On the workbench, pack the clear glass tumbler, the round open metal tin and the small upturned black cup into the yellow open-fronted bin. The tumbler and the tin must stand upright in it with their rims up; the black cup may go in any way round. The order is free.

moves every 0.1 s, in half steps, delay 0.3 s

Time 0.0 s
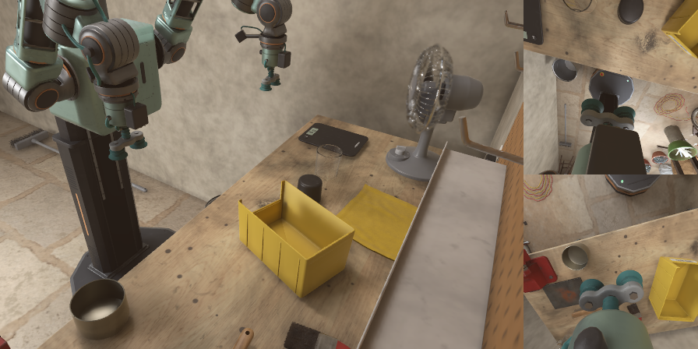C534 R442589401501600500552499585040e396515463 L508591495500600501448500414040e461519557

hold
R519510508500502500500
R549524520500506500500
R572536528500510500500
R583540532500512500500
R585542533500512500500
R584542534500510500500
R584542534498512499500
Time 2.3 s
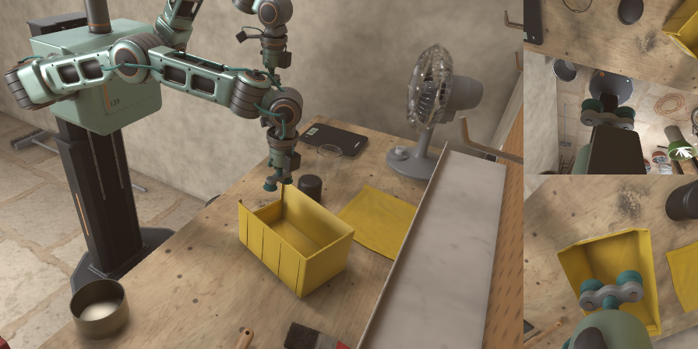C534 R514626429499600500578501563040e436563456 L508591495500600501448500414040e461519557

R501520498502500501460
R500542496
R500562496501500498500
R499576497
R501582498
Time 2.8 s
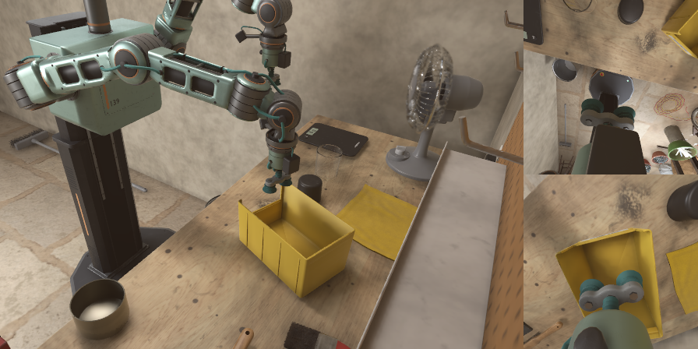C534 R514629429499600500577500563040e436563455 L508591495500600501448500414040e461519557

R500584500
R500584500
R500584500
R500574500
R500562500
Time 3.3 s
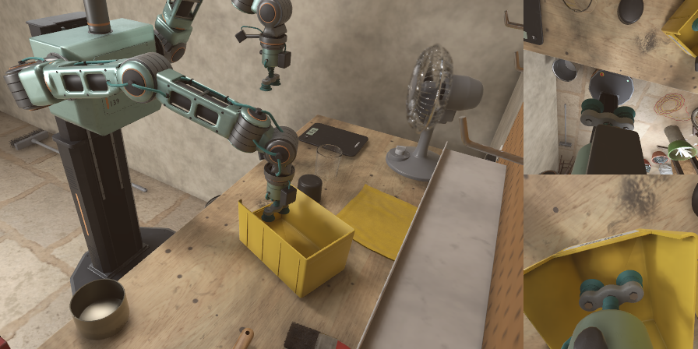C534 R514650429500600501577500563000e439573455 L508591495500600501448500414040e461519557

R500544500
R500526500
hold
R499504502
hold
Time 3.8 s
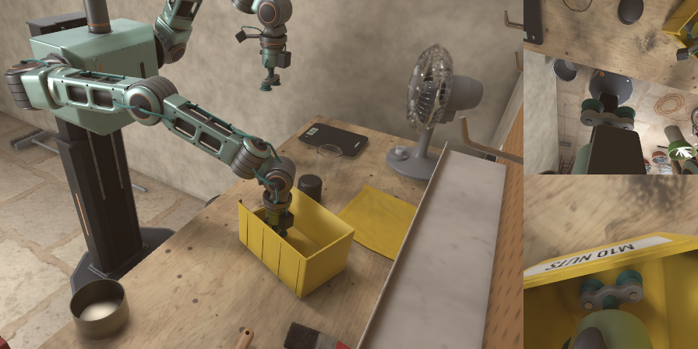C534 R514667429500600500577500563000e441586454 L508591495500600501448500414040e461519557

hold
R488502518
R471502537
R461500547
R460500549
R460498549
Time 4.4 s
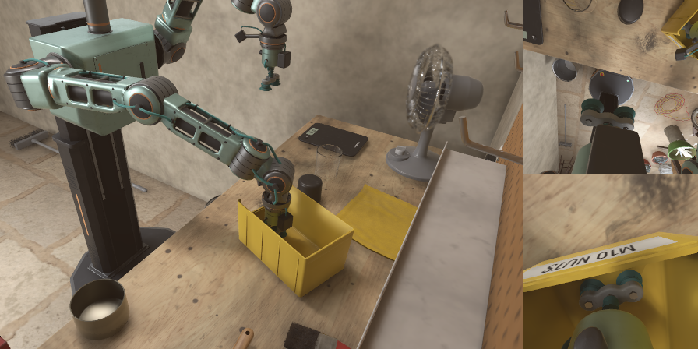C534 R513667430500600500577499563000e441584455 L508591495500600501448501414040e461519557

R458498548e498450542
R460498549e495456534 L500500500
R460500549e489458519
R459500550e487460511
R460502549e487464507
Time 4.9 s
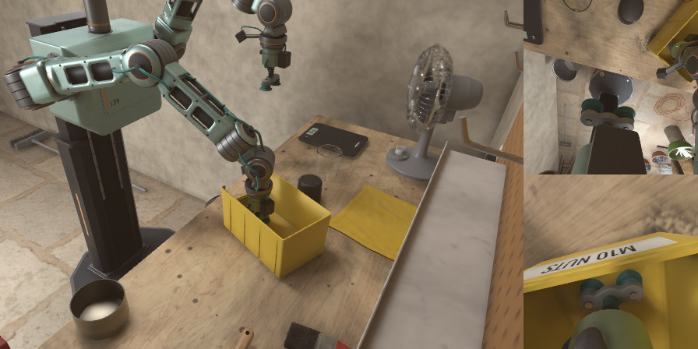C534 R503667442501600500578499563000e440567465 L508591495500600501448500414040e461519557

R462502545e489470503
R467502539e491478500
R482502524e494490499
hold
hold
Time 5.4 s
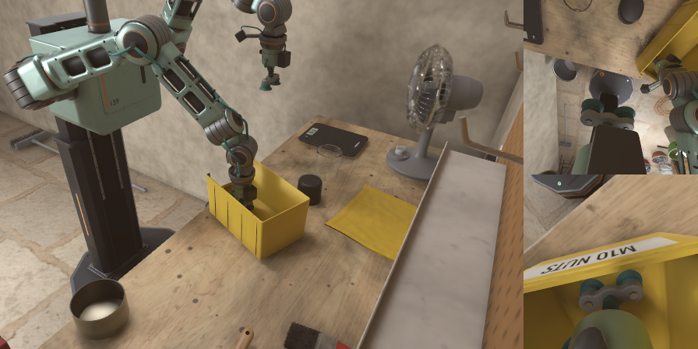C534 R491667457501600500578499563000e437556468 L508590496500600501448500414040e461519557

hold
R502502496499500502530 L520526488500508500500
R502498496499498502500 L542554477500516500500
R502480496500496500500e492486493 L557570472500522500500
R503454499500492500500e482468488 L562574470498524499500
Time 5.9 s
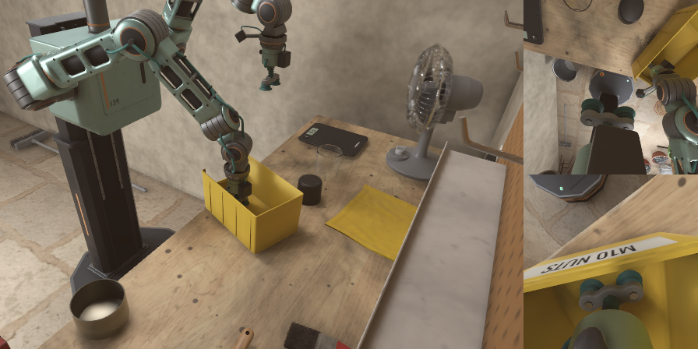C534 R488667460501600501578499563000e436554468 L508590496500600501448500414040e461520557

R499424502500482500500e471452486 L559576471498524499500
R499402502500474500500e466442500 L557574472498524499500
R499392502499472502500e462438511 L559576471499524497500
R497394496499470502500e460442515 L562578470499526497500
R488410480501468503500e460448510 L562578470498526499500
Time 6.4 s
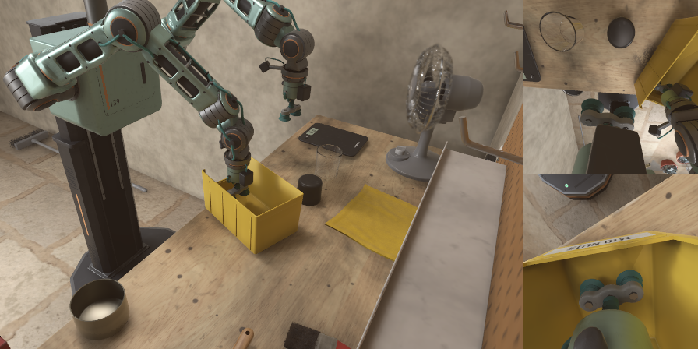C534 R489655459501600501571499571040e432548466 L524610487499600501431500428040e471533546

R475428459501466503500 L559576471498524499500
R459460434502466501500 L556570473499522497500
R448490417502468501500 L547560476499518497500
R443504408500470500500 L527536483498512499500
R442510409500472500500 L510512494
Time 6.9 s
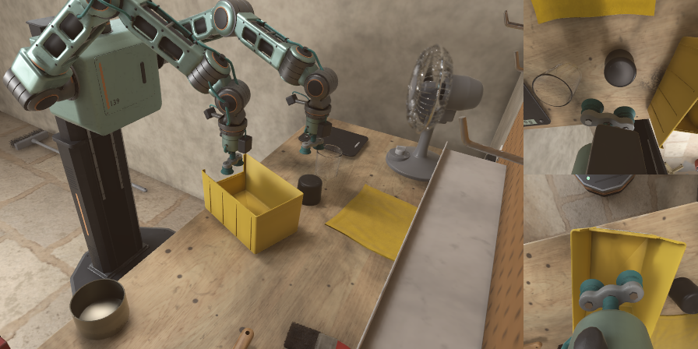C534 R486632455500600500549500587040e421532468 L538629480499600501417499444040e481557534

R441510411499470502500
R440508413499470502500
R441510411500472500500
R444512410500472500500
R444510410500472500500
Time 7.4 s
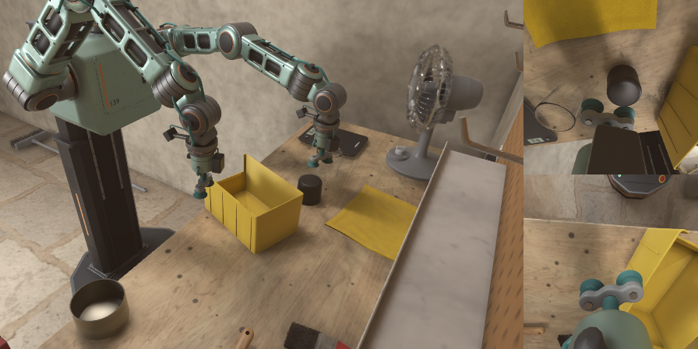C534 R469632429500600500519500598040e415529460 L545637477499600500412499452040e485572531

R443510412500472500500
R441510411499470502500 L499498502
R441508411499470502500
R444510410500472500500
R446510411498472499500
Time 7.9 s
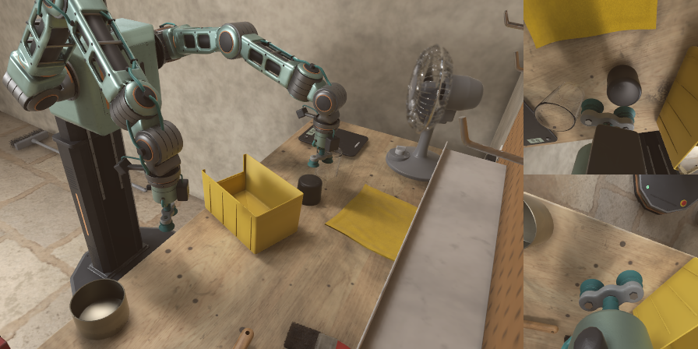C534 R455635407500600501495499600040e410530449 L545637476499600500412499452040e485571531

R442510409498472499500
R443510412500472500500
R445510417500472500500
R450508425498476499500
R470504454497486501500
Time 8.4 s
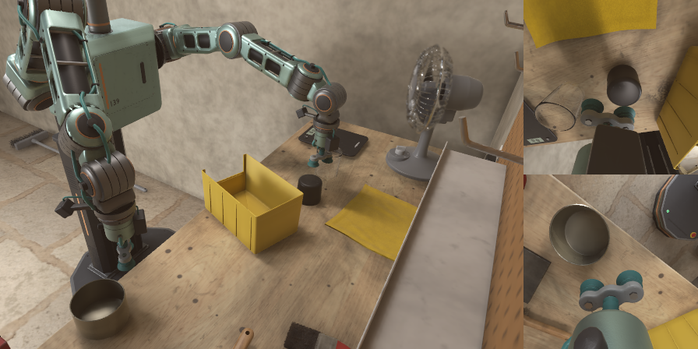C534 R439638382500600500467500594040e407535436 L545637476499600500412499452040e485571531

hold
hold
R501498503500500500500
R500500500
hold
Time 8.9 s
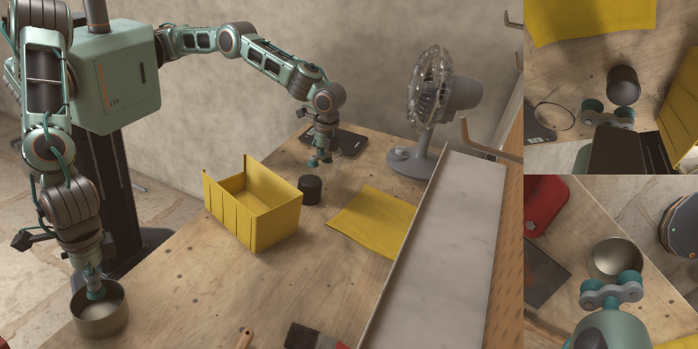C534 R428640366499600500451500587040e403541427 L545637476499600500412500452040e485571531

hold
hold
R501498503
R501498503
hold
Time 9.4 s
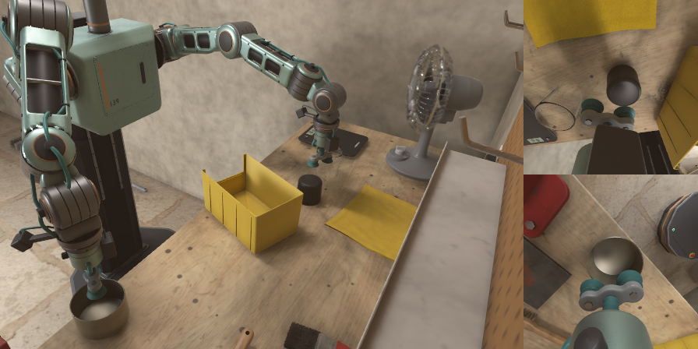C534 R428640366499600500451499587040e403541427 L545637476499600500412500452040e485571531

hold
L498518499501500498460
L496538498
L496548498
L498546499
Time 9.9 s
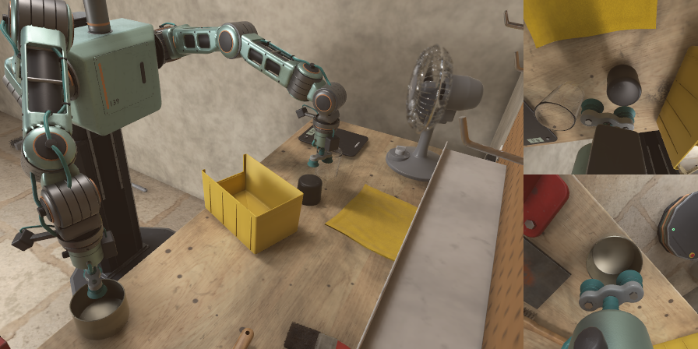C534 R429639367499600500451500587040e403541427 L545638476500600500412500452040e485571531

L498536499
L498524499
L500510500
hold
hold
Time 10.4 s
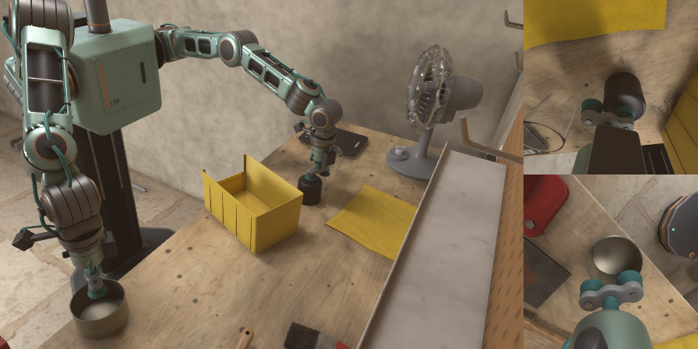C534 R429639367499600500451500587040e403541427 L544649476500600501412500452000e485577530

hold
hold
Le495506493
hold
L499496502e491506491
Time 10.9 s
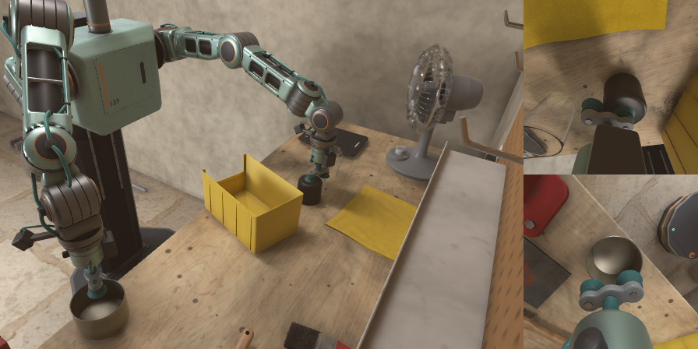C534 R429639367499600500451500587040e403541427 L544650476499600500412499452000e486578530

L500476500
L496452498
L484428496
L469414490
L458406486502502496500
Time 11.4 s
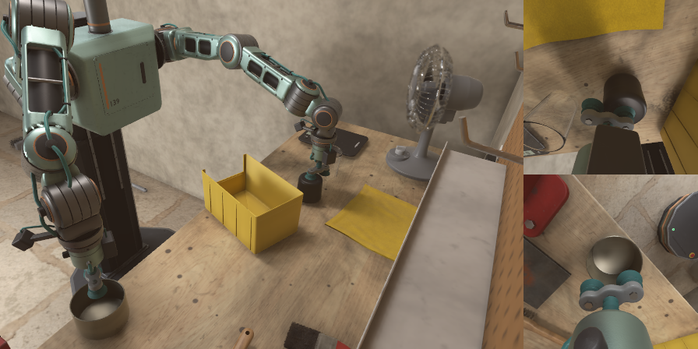C534 R429639367499600500451499587040e403541427 L544648476498600499412498452000e486579529

L450408484502504496500
L444412481
L439418478504502497500
L423440474502504496500
L409468471501504498500
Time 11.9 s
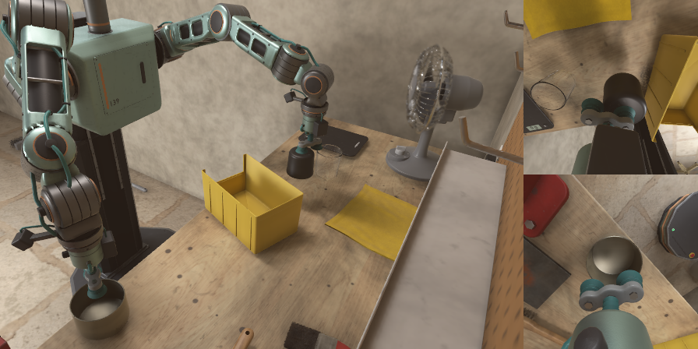C534 R429639367499600500451499587040e403541427 L535625473500600499412499453000e479560531

L404488468501504498500
L402504467
L400512466502504496500
L402510467
L413508471e471494486
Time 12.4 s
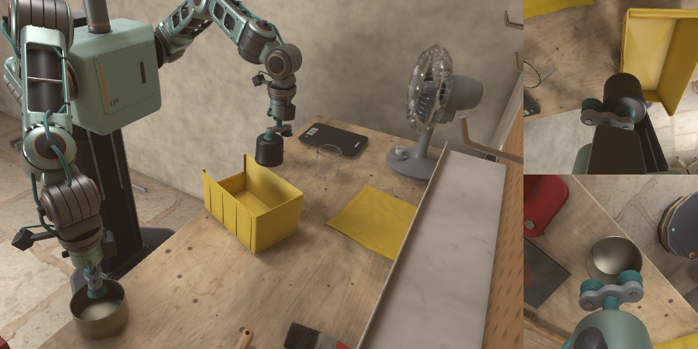C534 R429639367499600500451500587040e403541427 L511612465500600499410499456000e468544531

L430508478501502498500e481502485
L463504489
hold
hold
L502500501503500495500
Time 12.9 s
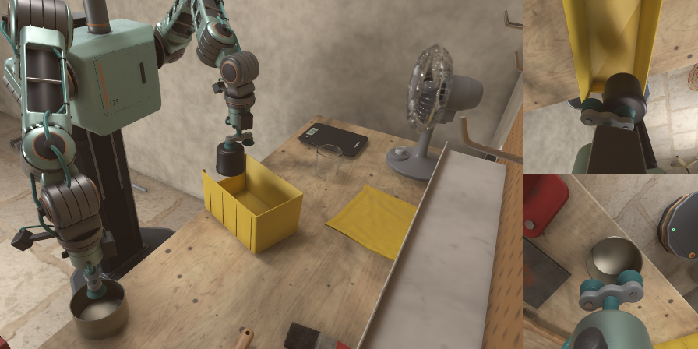C534 R428639367499600500451500587040e403541427 L488615458500600499409499458000e461541529

hold
L500498500503500495500
hold
R500504500500500500460 L499504502
R498522504 L499520506
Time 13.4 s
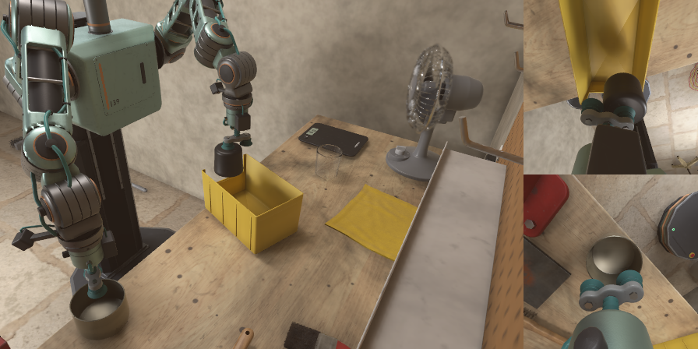C534 R429639367499600500451500587040e403541428 L488615458500600500409500458000e460541528

R494546506 L500540509
R494572506 L501566507504500497500
R495588504499500497500 L501586503
R499586502 L498590499
R500572500 L494584499
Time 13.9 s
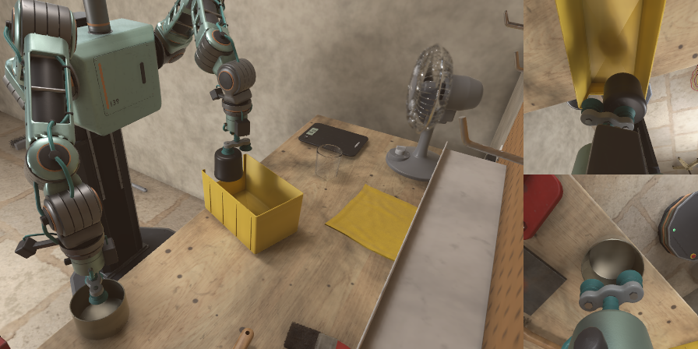C534 R428646368499600500451500587000e405543426 L487621459500600500409500458000e462542529

R499550502 L489572503
R498530504 L486560504
R499512502 L489540503
L495528502
L499514502
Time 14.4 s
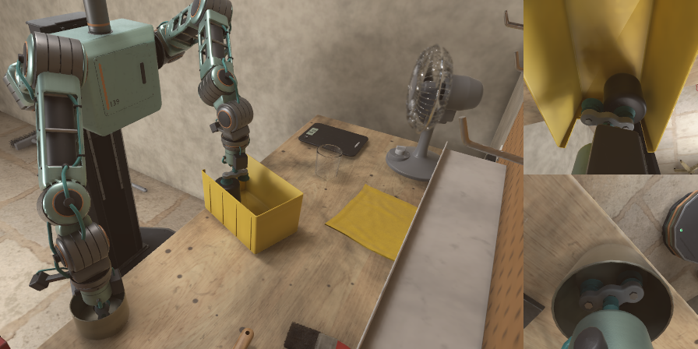C534 R427666368500600500451500587000e409556421 L486644459500600501409500458000e467552525

L500504500
hold
hold
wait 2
R501500498
hold
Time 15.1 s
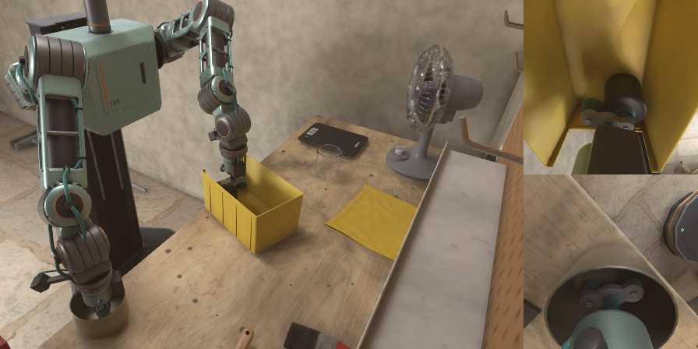C534 R427667368500600500452500587000e409557421 L485649460500600501409500458000e469556523

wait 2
R498474499 L500502500501500498530
R502448501 L500498500499500497500
R518430517502496501500 L500480500498502495500
R533422532501494503500 L502458501497506489500
R546420541499490502500 L505446507493512480500e486450522
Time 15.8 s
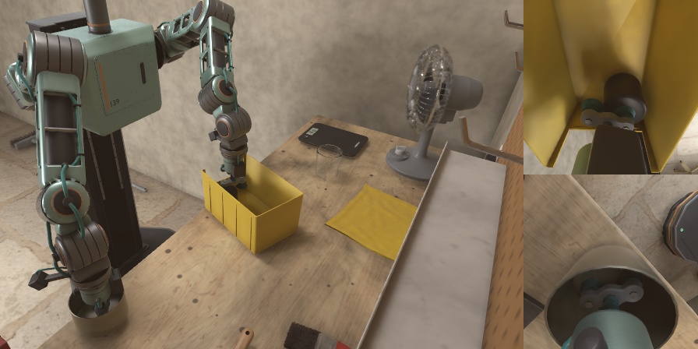C534 R427665368500600500452500587000e409555421 L485649460499600500409499458000e469556524

R555424550500488500500 L512444516488516473500
R560428553502488501500 L522446523487518470500
R563434555502488501500 L528450529487520470500
R569442558500488500500 L529454530489520469500
R571454562500488500500 L530458532489518469500
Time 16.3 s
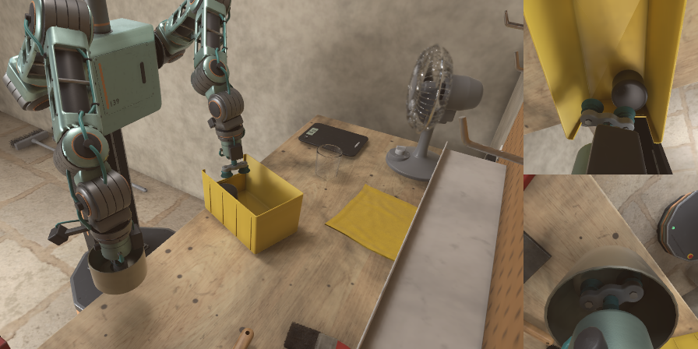C534 R439642378500600499445500583000e410542433 L487637462515599492406512467040e467545529

R575466566502486501500 L532458533490518467500
R579478568503486499500 L534462534490518467500
R580490571501488498500 L535468535492516468500
R578500570500488500500 L536472538493516467500
R579506568500488500500 L536476538494516465500
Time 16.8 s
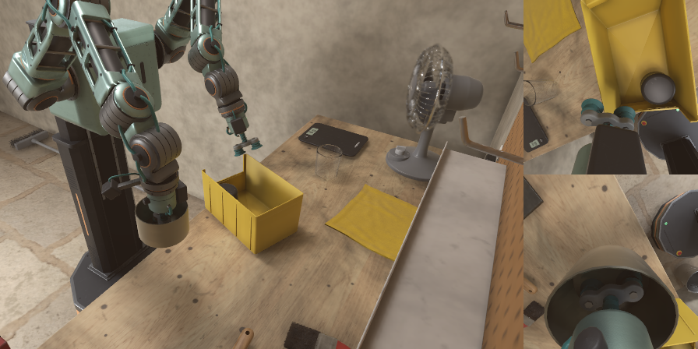C534 R459629395499600500435500576000e414535446 L496625471540588476409537482040e462531540

R581508569501488498500 L536480538494514465500
R578508570501488498500 L538486539496512466500e500490516
R579506568500488500500 L541490543496512466500
R581508569500488500500 L542494544497512464500
R580508571501488498500 L542496544498510462500
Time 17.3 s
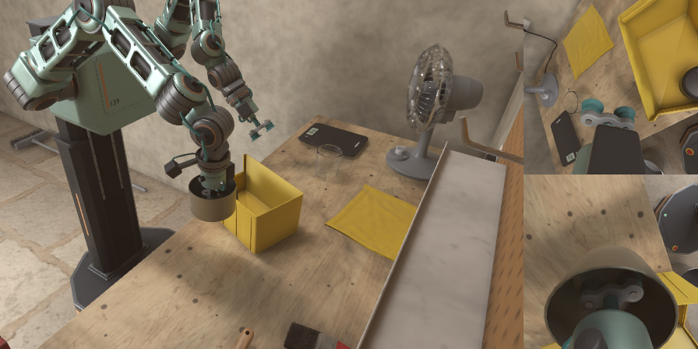C534 R481630414499600500427500568000e422539455 L506618481561570463423563491040e458523547

R570506563501490498500 L541502545498510462500
R559504550500492500500 L541504545498510462500
R534504530500494500500 L544504545498508462500
R510502510 L546506546500506463500
R500500500 L545504547500504463500
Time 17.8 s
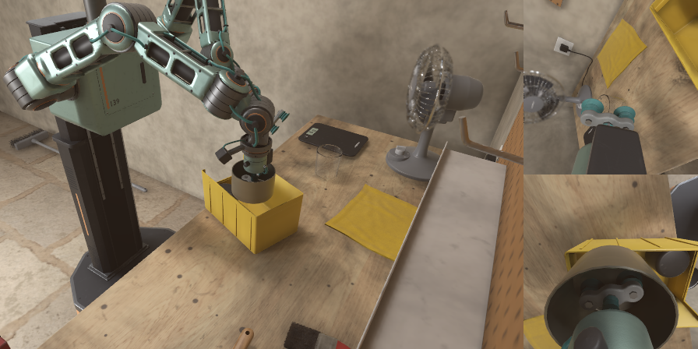C534 R502632433499600500420499560000e431549461 L518618494577545454448585496040e461524548

L543504546498504462500
L543504546499504461500
L542506544500502462500
L542508539500502466500
L542506539498500470500e643600639
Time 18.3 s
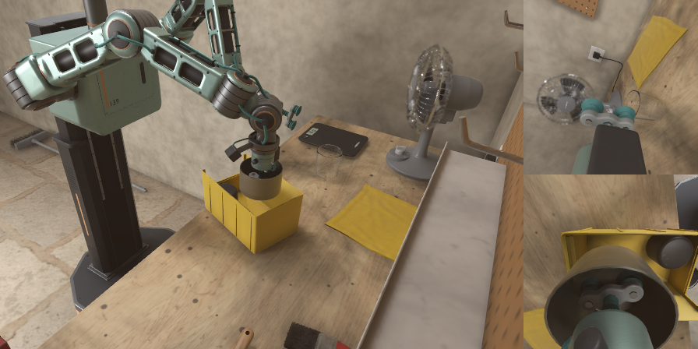C534 R504632435499600500419499558000e433552462 L529618505584519449477597497040e468534542

L529500527497498480500e590566611
L513496514
hold
L497496494501500498500
hold
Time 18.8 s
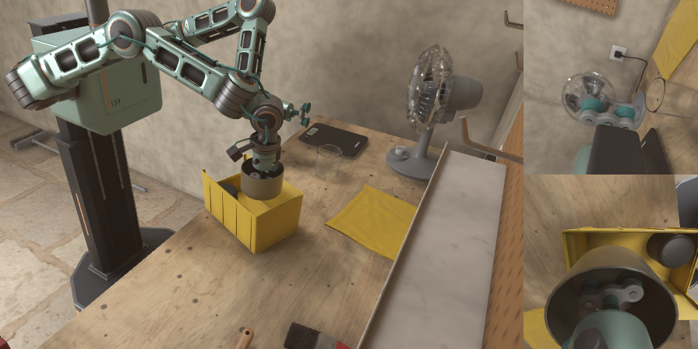C534 R505632436499600500419499558000e433552462 L539620515585495448504600497040e496555561

hold
hold
R501498503 L499500502
L500500500
R502500501
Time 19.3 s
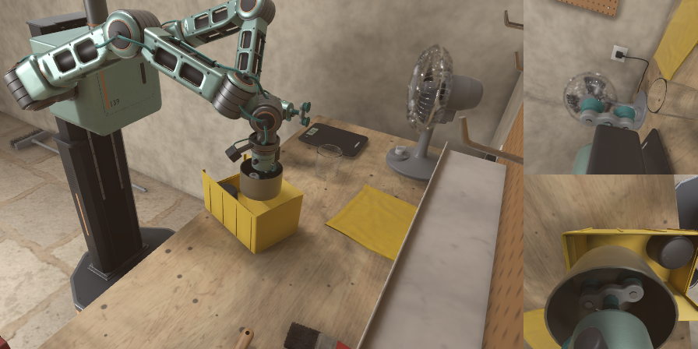C534 R505632435499600500419499558000e433552462 L539620515585494448505600497040e497555562

R502500501 L502500501
hold
hold
R498524499 L504522497500500500460e506516497
R498552499 L508548493e508528486
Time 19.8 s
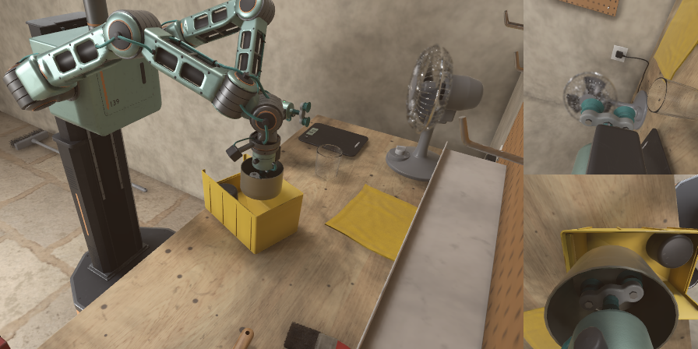C534 R505632436499600500419499558000e433552462 L539620515585494448505600497040e497555561

R501576498 L515570490e507542474
R499586497501500498500 L517580489
R497588496 L518574487
R499582493 L522560485
R500568487498498499500 L525536484
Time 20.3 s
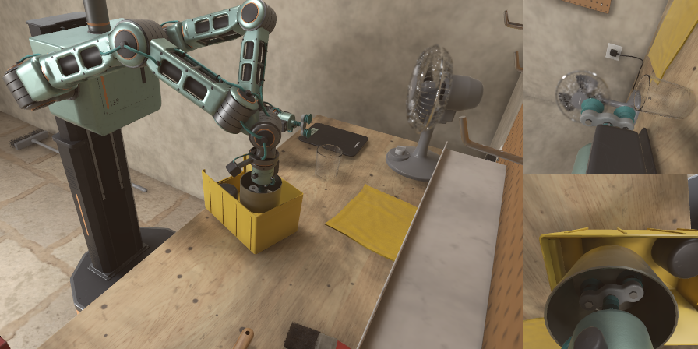C534 R505645436499600500419499558000e436557462 L541631514585494448505600497000e498561558

R502554483 L525514484
R502538488 L521502486501498503500
R501526494 L515500490
R501512498
hold
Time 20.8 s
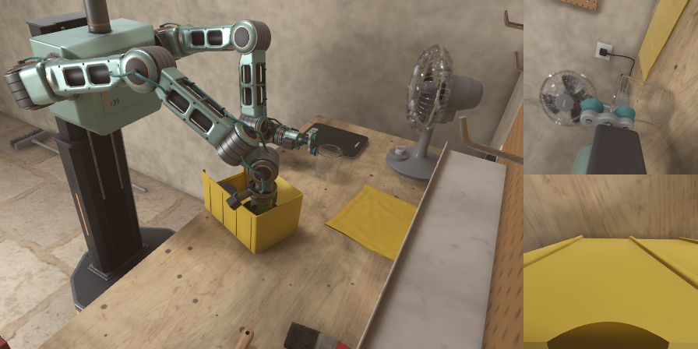C534 R505664433500600500418499558000e440570459 L548642509585494448505600497000e494572543

hold
hold
L503500499
hold
R499502497
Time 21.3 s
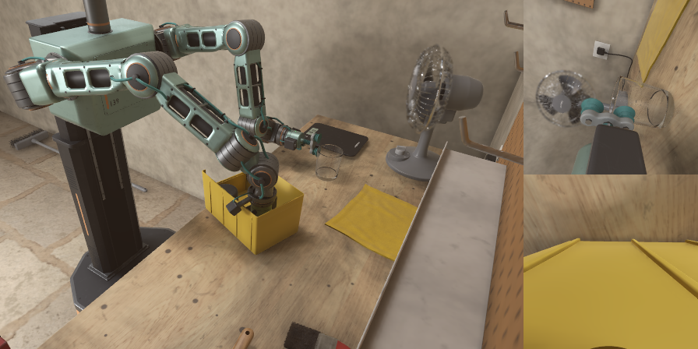C534 R505666432500600500418500558000e440573458 L549642509586497449503600498000e489571537

hold
R499502497
R499502497
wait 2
R500502500500500500530 L503498499
L503486499
R500498500 L503474499
R502480501 L503470499
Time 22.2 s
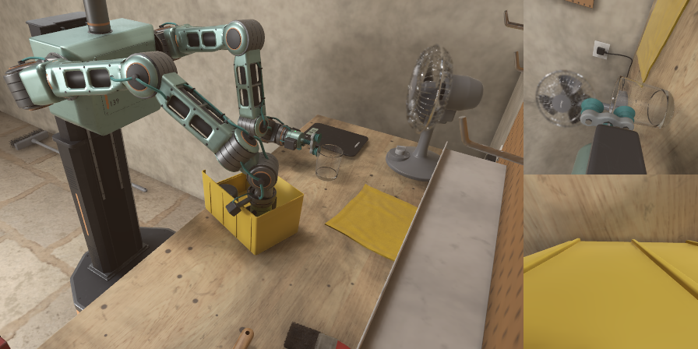C534 R505666432500600500418500558000e440573458 L549642509586497449503600498000e489571536

R503452504 L500468500
R500444504 L496470498
R498466504 L496482498
hold
hold
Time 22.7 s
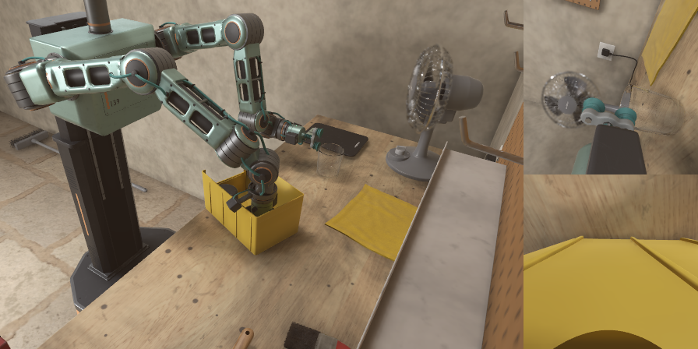C534 R505663432500600500418500558040e439570459 L550637509586496449504600498000e488566537

R501486498 L497502510
R500466500 L490506518
R499454502503494495500 L492516519
R499454502507488488500 L496526516
R500454500510484482500 L500534509
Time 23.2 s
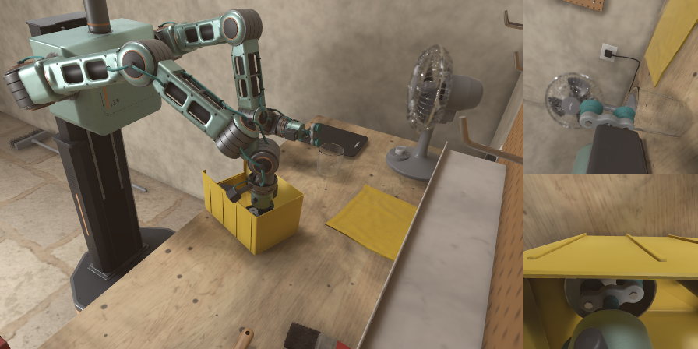C534 R505656432500600500418500558040e438566459 L549634509586495449504600498000e488564538

R499456497513482480500 L504536502
R499456497513480480500 L511524497
R501454498511480479500 L515510493
R500456500512480477500 L514502492
R497456501514480478500 L511500492
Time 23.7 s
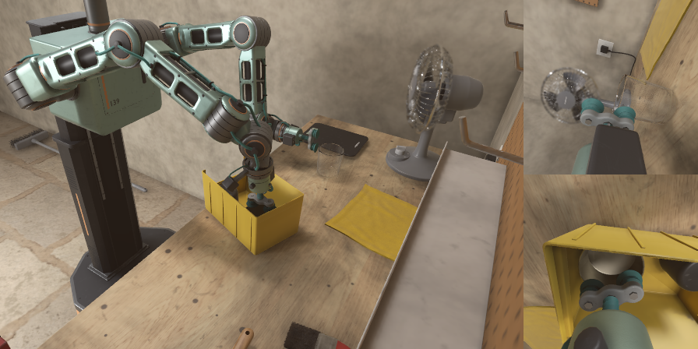C534 R505644433512599507413507548040e433555457 L548641512586495449504600497000e494570543

R500460500512482482500 L507500495
R501470498509484487500
R503484499505490491500
hold
hold
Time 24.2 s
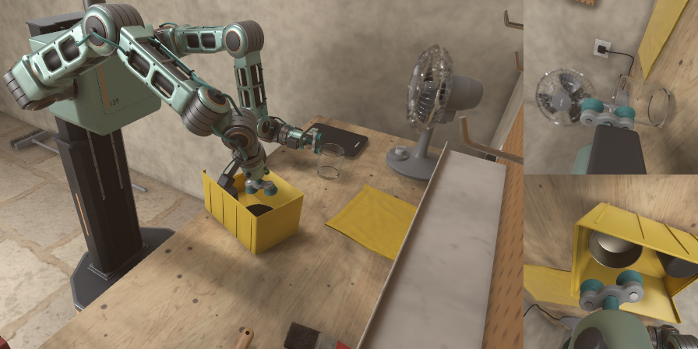C534 R505631433529593522408521533040e427547451 L551642511586496449503600498000e489572535

hold
hold
hold
R501494498503496495500 L503490499
R498486499505490487500 L503476499
R492482498508484477500 L502464496
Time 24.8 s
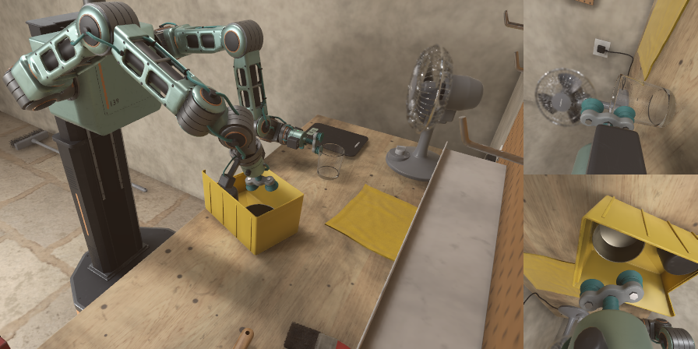C534 R505629433531591525407524530040e425547449 L551642511586497449503600498000e488571535

R486482497509480471500 L497462496497500494500
R482484495510480469500 L495456493495502493500
R481490494508480468500 L491452488
R476496494507480467500 L472440471496506495500
R474498493507482467500 L451430455496510495500
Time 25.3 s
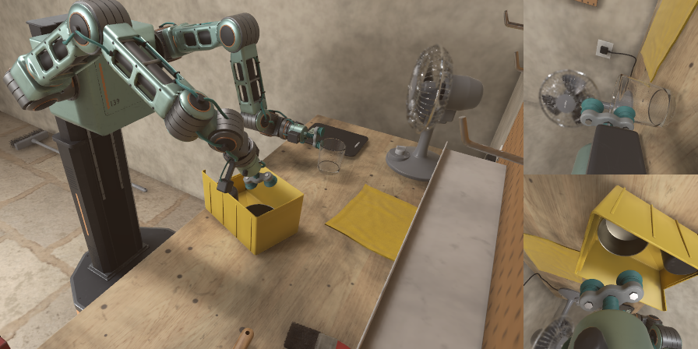C534 R504626432542584534409537521040e421545445 L551636511586497449503600499000e485566533

R471498491507482467500 L439428444496512495500e455432496
R469500490505484466500 L435432439496512495500e458432509
R471502491506484464500 L431442435496510495500e485438531
R472502494506486464500 L431450435496512495500e514450546
R472504494504486463500 L427462433496512495500e531472544
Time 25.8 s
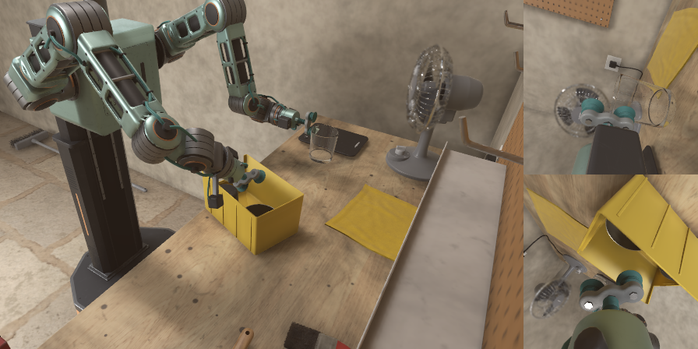C534 R497624430558566547422562509040e415545435 L541620502582497443503600498000e473550531

R470506493502488462500 L423472428496512495500e535496528
R469506490501490464500 L422480426494512494500e535518508
R467506489501490464500e471538445 L422486426494512494500e529530489
R469508490502492462500e454548434 L422490426496510495500e502528467
R468506492503492461500e447556435 L424488427496510495500e478520454
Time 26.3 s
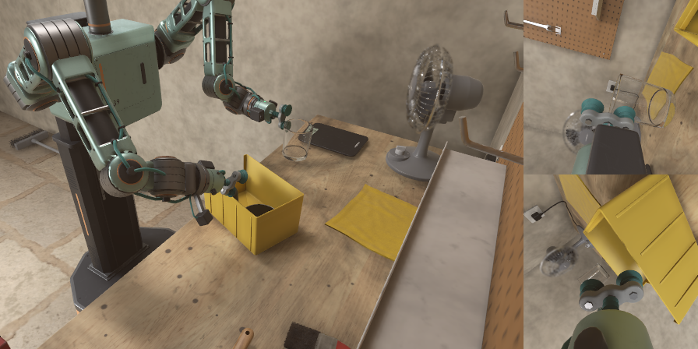C534 R489625428570542557447585502040e409552424 L519609484575498434502600499000e469539537

R465506490502494462500e447560439 L431490435493510496500e471516457
R466504491502496462500e447560446 L445492447493508496500e475510466
R472504494500496466500e455558457 L472494471e486508479
R480504496501498473500e465548467 L496496491e499504490
R490504497501500485500e480528482 L505498498e504506493
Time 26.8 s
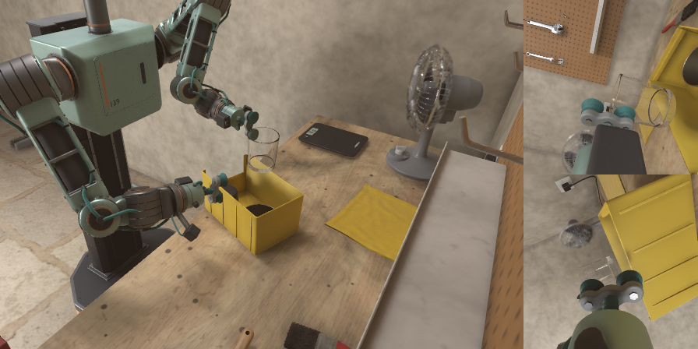C534 R481627425576518562476597500040e397565409 L498607467569498427502600499000e466543530

Re494512494 Le503506495
hold
hold
hold
hold
